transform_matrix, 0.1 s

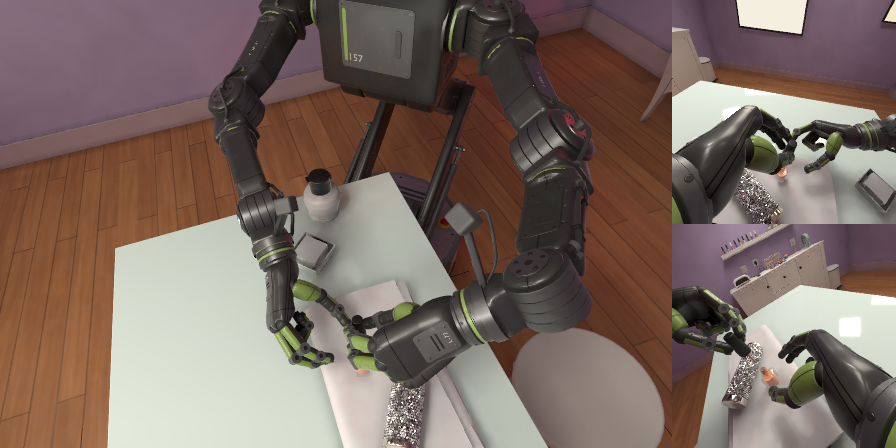R 665 187 79, 0 87 -50, 100 1 0, 46, tips 15 17 124, 24 77 125, 6 78 125, -10 40 66, -22 39 60. L 667 238 159, -16 -65 -74, -95 30 -6, 9, tips 14 -34 125, 24 -59 126, 5 -58 126, -10 -43 56, -22 -42 51. Camera 866 345 655, -53 -34 -78, -46 88 -7
right matrix: -0.006 1.000 -0.003 0.665 0.497 0.006 0.868 0.187 0.868 0.003 -0.497 0.079; gripper: 0.046; thumb: 0.015 0.017 0.124; index: 0.024 0.077 0.125; middle: 0.006 0.078 0.125; ring: -0.010 0.040 0.066; little: -0.022 0.039 0.060
left matrix: -0.264 -0.951 -0.163 0.667 -0.692 0.305 -0.654 0.238 0.671 -0.060 -0.739 0.159; gripper: 0.009; thumb: 0.014 -0.034 0.125; index: 0.024 -0.059 0.126; middle: 0.005 -0.058 0.126; ring: -0.010 -0.043 0.056; little: -0.022 -0.042 0.051

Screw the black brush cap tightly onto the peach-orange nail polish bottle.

right matrix: -0.005 1.000 -0.001 0.666 0.498 0.003 0.867 0.198 0.867 0.004 -0.498 0.068; middle: 0.006 0.077 0.125; little: -0.021 0.040 0.060
left matrix: -0.170 -0.968 -0.186 0.672 -0.647 0.252 -0.720 0.243 0.743 -0.002 -0.669 0.151; gripper: 0.000; thumb: 0.017 -0.055 0.117; index: 0.022 -0.047 0.122; middle: 0.005 -0.047 0.121; little: -0.021 -0.041 0.051
